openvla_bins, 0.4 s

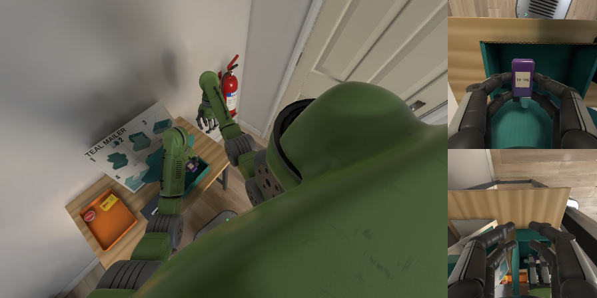R -91 -113 798, -13 62 77, 77 56 -31, 22, tips 18 -19 147, 18 18 147, -18 18 147, -18 -19 147. L -183 79 772, -2 48 88, -64 67 -38, 28, tips 18 22 146, 18 -22 146, -18 -22 146, -18 22 146. Base. Camera 820, 0 -49 -87

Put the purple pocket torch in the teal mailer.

128 128 127 128 128 128 44 128 128 128 128 128 128 128 128 128 128 128 128 127 133 139 128 128 128 27 128 128 128 128 128 128 128 128 128 128 128 128 128 128 128
